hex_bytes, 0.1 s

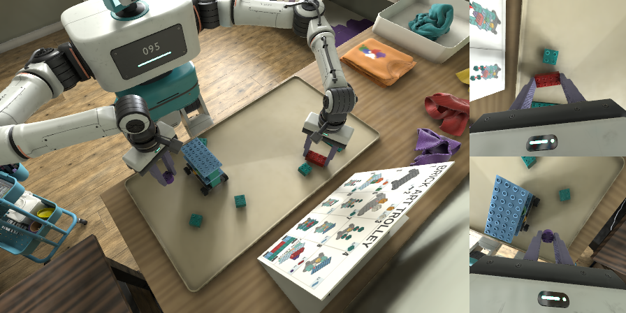R -222 641 353, 0 100 0, -55 0 -83, 30. L 238 735 465, 0 100 0, -85 0 52, 62. Base. Camera 761, -4 84 54, 100 5 0

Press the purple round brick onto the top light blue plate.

84D73B73D80480C88BFFE80080080080080080096F800800800
